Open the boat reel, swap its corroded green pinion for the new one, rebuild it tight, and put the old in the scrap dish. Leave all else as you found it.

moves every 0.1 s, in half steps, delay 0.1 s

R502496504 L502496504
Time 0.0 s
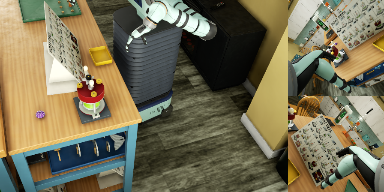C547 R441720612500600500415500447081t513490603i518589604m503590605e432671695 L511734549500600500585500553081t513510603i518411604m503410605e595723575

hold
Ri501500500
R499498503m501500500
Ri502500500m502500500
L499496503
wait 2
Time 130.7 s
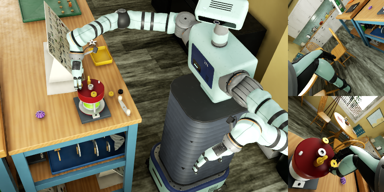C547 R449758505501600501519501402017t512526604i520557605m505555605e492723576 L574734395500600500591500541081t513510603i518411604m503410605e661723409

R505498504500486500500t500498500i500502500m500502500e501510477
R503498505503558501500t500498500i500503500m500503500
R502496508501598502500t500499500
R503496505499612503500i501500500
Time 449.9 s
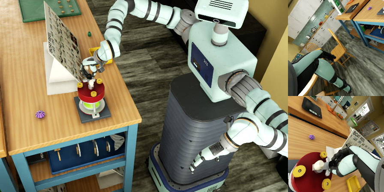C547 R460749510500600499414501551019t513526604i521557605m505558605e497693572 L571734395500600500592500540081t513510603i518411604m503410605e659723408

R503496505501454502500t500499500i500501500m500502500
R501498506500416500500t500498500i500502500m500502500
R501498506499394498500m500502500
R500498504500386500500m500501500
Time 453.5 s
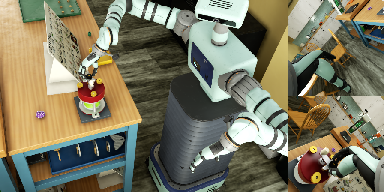C547 R461749511500600501424501435025t512523604i520559605m505560605e495709599 L571734396500600500592500540081t513510603i518411604m503410605e659723408

R497496504499384498500
R497498504499386498500t501501501i500497500m501497500
R500498500497404499500t501501500i500498499m501499499
R500498500497432499500t502510498i499495499m500495498
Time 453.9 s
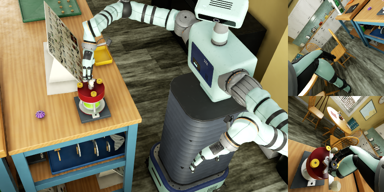C547 R460749511500600500496500400023t512522604i520557605m505558605e494718597 L571734396500600500592500540081t513510603i518411604m503410605e659723408

R501496502498488501500t502520493i499490497m499490496
R504496503501544502500t503526489i498487496m499487495
R505496504503584501500t502525490m500489496
R504496503500608500500
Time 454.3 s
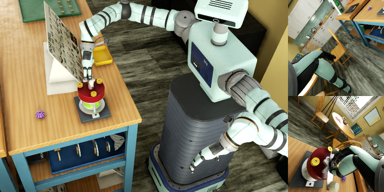C547 R460749511500600501473501404016t513527603i520554604m505556604e495715600 L571734396500600500592500540081t513510603i518411604m503410605e659723408

R503496501498616501500t503522491i498488496m500488496
R503496501498618501500
R503496501500618500500
R503496501501618502500t503520492i499489497m499488496
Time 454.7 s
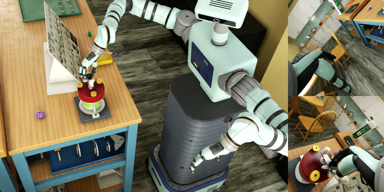C547 R461749511501600500408501461016t513527603i519554605m505556604e495705595 L571734396500600500592500540081t513510603i518411604m503410605e659723408

R504496503501616502500t503519493m499489496
R504496503501614502500t502514495i499492498m500492497
R502496504503598501500t500505499i499497499m500497499
R502496504503568501500t499499500i499500500m501500500
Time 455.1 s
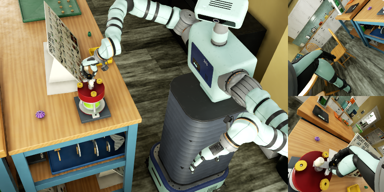C547 R460749510500600499409501541017t513526604i520555605m505556605e496694575 L571734395500600500592500540081t513510603i518411604m503410605e659723408

R505496504501512502500t499499500i499501500m500501500
R505496504501456502500t499499500i499501500m500502500
R503498505500416500500t500498500i500501500
R501498506499392498500i500500499
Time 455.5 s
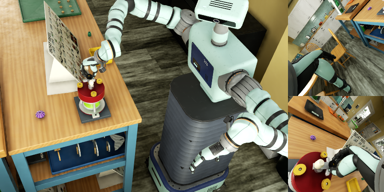C547 R461749511500600500402500519022t513525604i519559605m505559605e495697581 L571734396500600500592500540081t513510603i518411604m503410605e659723408

R500498504500384500500m500501500
R502498504500384500500e502548578
R502498504500384500500
R499498503499382498500m500499500
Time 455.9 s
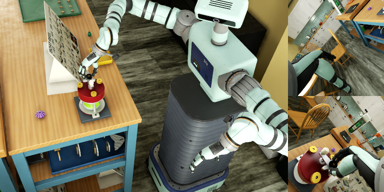C547 R461749511500600501424501435023t513523604i520559605m505560605e495708599 L571734396500600500592500540081t513510603i518411604m503410605e659723408

R499498503497384499500
R499496503497388499500t500500501i500500501m500498500
R499498503497404499500t500501501i500498501m500496500
R501498502497430499500
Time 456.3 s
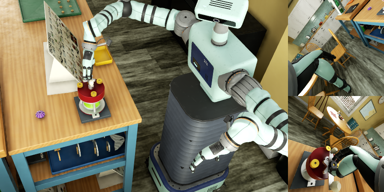C547 R460749511500600500496500400022t513523604i520558605m505558605e494717597 L571734396500600500592500540081t513510603i518411604m503410605e659723408

R501498502500488500500t500500499i501500500m501500500
R504498503501546502500t501510497i500497499m500497499
R505496504501584502500t502521493i499492498m500492497
R504496503500606500500t503526490i498488496m499488495
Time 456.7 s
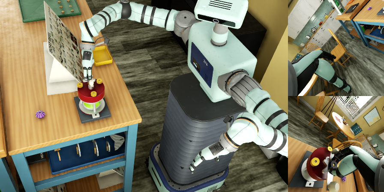C547 R460749511500600501473501404018t512526604i520556605m505557605e495715600 L571734396500600500592500540081t513510603i518411604m503410605e659723408

R504496500500616500500m499487494
R504496500500618500500t504523490i498486495m499486494
R502496499498618501500m500485494
R502496499499616503500
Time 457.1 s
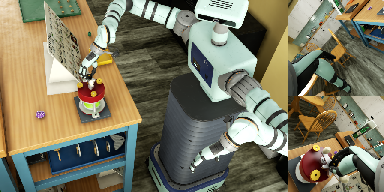C547 R461749511501600500408501460016t513528604i520556605m504557605e495704595 L571734396500600500592500540081t513510603i518411604m503410605e659723408

R501496502501618502500t503522491i498488496m501487495
R501496502501614502500t502516494i499491497m500490496
R501494502501596502500t500506498i499497499m500497499
R502494504503574501500t499500500i499500500m499501500
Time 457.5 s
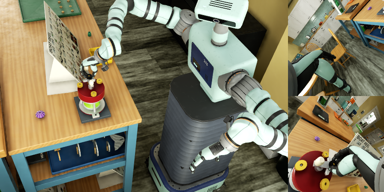C547 R460749510500600499409501541017t514527604i520556605m504557605e496694575 L571734395500600500592500540081t513510603i518411604m503410605e659723408

R502494504503542501500t499499500i500501500m500502500
Rt499499500i500501500m500502500
Rt500499500i500501500m500502500
hold
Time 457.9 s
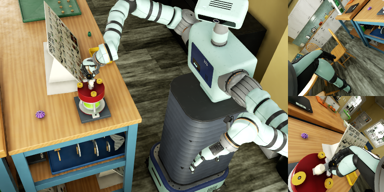C547 R461749511500600500418500557021t513525604i520559605m504559605e498691569 L571734396500600500592500540081t513510603i518411604m503410605e659723408

R502498504500496500500m500499500
R501498502500472500500
R501498502500440500500
R503498505499412498500
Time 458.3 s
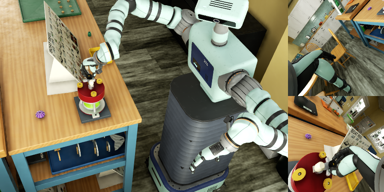C547 R461749510500600500407500536022t513525604i520559605m504559605e496694575 L571734395500600501592500540081t513510603i518411604m503410605e659723408

R503498505497394499500
R501498506497386499500i500498500
R500498504500384500500
R501496502498384501500
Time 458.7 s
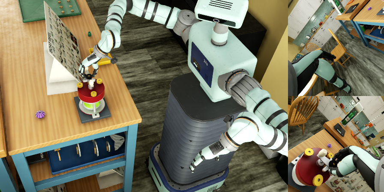C547 R461749511501600501411501454022t513525604i520559605m504559605e495706595 L571734396500600500592500540081t513510603i518411604m503410605e659723408

R501496502497382499500m500498499
R499498503499384498500
R497498504497388499500t500498500i500501500m501500500
R499498503497404499500t501509498i499496499m501496499
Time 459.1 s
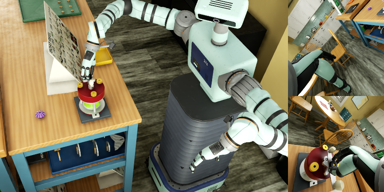C547 R460749511501600501479501402021t513524604i520558605m504558605e495716599 L571734396500600500592500540081t513510603i518411604m503410605e659723408

R501498502498430501500t502519494i499491498m501492498
R503498501498486501500t503527489i498487496m500488495
R503498501501544502500
R503496501503586501500t501525489i499489496m499489495
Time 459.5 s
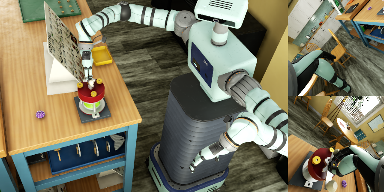C547 R460749511500600500492500400016t514527604i519555604m505556604e494717598 L571734396500600500592500540081t513510603i518411604m503410605e659723408

R503496501500608500500
R503498501500614500500i499489497m500488496
R503498501500616500500t502523490m500489496
R501498502498618501500
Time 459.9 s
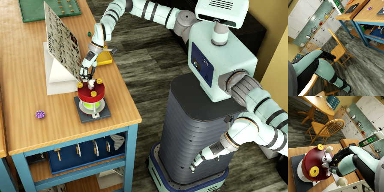C547 R461749511501600501420501441016t513528603i520555605m505557605e495707598 L572734396500600500592500540081t513510603i518411604m503410605e659723408

R501498502498618501500t502520492i498491497
R501498502500618500500t502517494i498492498m500490497e502442404
R501498502502614499500t501512496i499494499m500493498
R502496504503596501500t500504499i500498500m500497500
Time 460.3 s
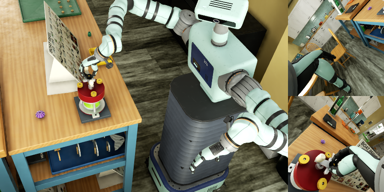C547 R460749510500600499403501525017t513527604i520555605m505557605e496695579 L571734395500600500592500540081t513510603i518411604m503410605e659723408

R503496505501568502500t500500499i501500500m499500500
R503498505500512500500t500499500i500501500m500501500
R503498505499456498500t500499500i500502500m500502500
R504498507499416498500t500499500i499502500m500503500
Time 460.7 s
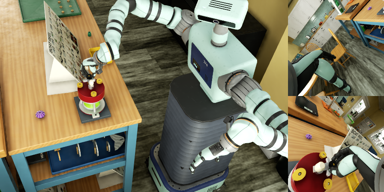C547 R460749510500600500410500543020t513525604i521557605m505558605e497691572 L571734395500600500592500540081t513510603i518411604m503410605e659723408

R503498505499392498500t500499500
R502498504500384500500i500501499m500500499
R501498502498382501500m500498500
R501496502497382499500
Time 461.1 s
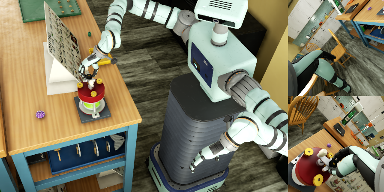C547 R461749511501600501411501454023t513524604i521559605m505560605e495705595 L571734396500600500592500540081t513510603i518411604m503410605e659723408

R499496503497382499500i500499500m500498500
R497496504497384499500i500498500
R497496504497388499500t500500501i499499501m501500500
R499496503497404499500i499497501m500501500
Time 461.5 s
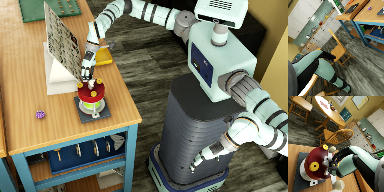C547 R460749511501600501479501402022t513524604i521558605m505559605e495715599 L571734396500600500592500540081t513510603i518411604m503410605e659723408

R500498500497430499500i499496500
R503498501498488501500t500505498i500497499m500496499
R504496503501546502500t501517495i499493498m500490498
R505496504501584502500t502525490i499490496m500487495
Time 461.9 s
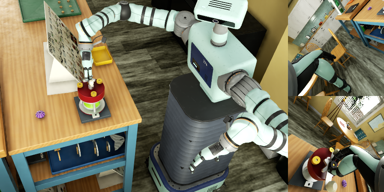C547 R460749511500600501491501400018t512525604i520555605m505557605e494716598 L571734396500600500592500540081t513510603i518411604m503410605e659723408

R504496503500606500500t504526489i498488496m499487495
R503496501498614501500t504524490i498488496
R504496500498618501500
R503496501500618500500t503522491
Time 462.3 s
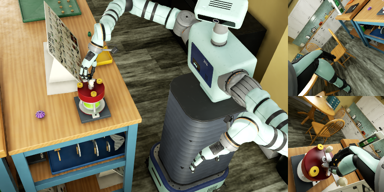C547 R461749511501600500419501441016t512528604i520555605m504557605e495706598 L571734396500600500592500540081t513510603i518411604m503410605e659723408

R503496501501616502500t503519493i498489497m500488496
R503496501501618502500t503517493i498490497m501490496
R501496502501614502500t502512496i499493498m501493498
R501496502501596502500t500504499i500497499m500498499
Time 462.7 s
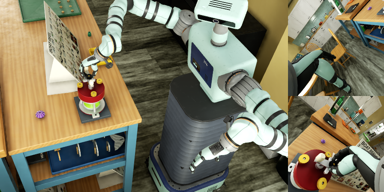C547 R460749511501600499403501525016t513527604i520555605m505556605e496695579 L571734395500600500592500540081t513510603i518411604m503410605e659723408

R504494503503570501500t499500500i500501500m499500500
R502494504503514501500t499499500m499501500
R503496505501456502500t500499500i499501500m500502500
R504498507500414500500t500498500i500502500m500502500
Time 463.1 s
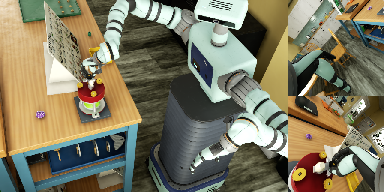C547 R461749510500600500407500537020t513525604i520557605m504559605e497693576 L571734395500600500592500540081t513510603i518411604m503410605e659723408

R503498505499392498500i500502500
R500498504499384498500
R500498504500382500500m500499500
R499498503498384501500m500498500
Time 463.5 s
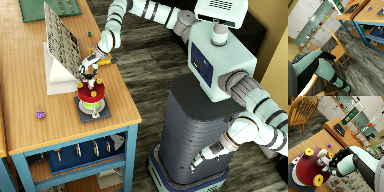C547 R461749511501600501411501454023t513524604i520560605m504560605e495705596 L571734396500600500592500540081t513510603i518411604m503410605e659723408

R499496503497384499500t500498500i500499500
R499496503499382498500t500497500i500498500
R499498503497386499500t500501500m501500500
R499498503497404499500i500496500
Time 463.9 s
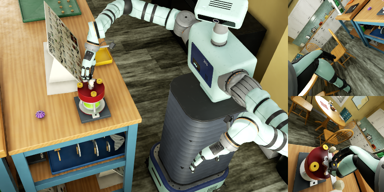C547 R460749511501600501480501402024t512522604i520558605m504559605e495715599 L571734396500600500592500540081t513510603i518411604m503410605e659723408

R501498502498426501500t501506499i499498500m501497499
R503496501498458501500t500500501m501498500
Rt500504499i499497499m500497499
Rt501515495i499492498m500493497
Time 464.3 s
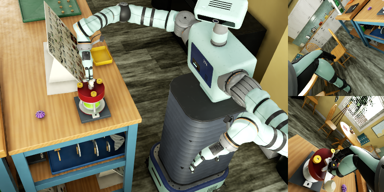C547 R460749511500600500515500401021t513523605i520556605m505557605e493719594 L571734396500600500592500540081t513510603i518411604m503410605e659723408

R501498502t502525489i499488496m499489495
Rt503526489i499488496m500488495
R501496502500504500500i498488496m500488495
R502496499500530500500
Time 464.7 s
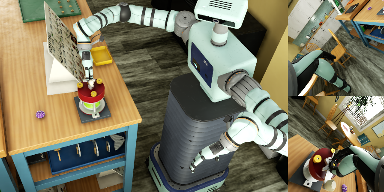C547 R460749511501600500513500401016t513526604i520554605m505556604e493719594 L571734396500600500592500540081t513510603i518411604m503410605e659723408

R502496499501560502500
R503496501501588502500t502523491i498490497m499490497
R503498501500606500500t502520492i499491497m499491497
R503498501500614500500t501518493i499492498
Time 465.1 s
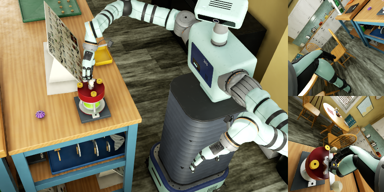C547 R460749511500600501453501412016t513526604i520554605m505556605e495711601 L572734396500600500592500540081t513510603i518411604m503410605e659723408

R503498501500616500500t501516494m500492497
R503498501498616501500t501515495i498493498
R501498502498618501500t501513496m501493498e498448422
R501498502500618500500t502512496i498494498
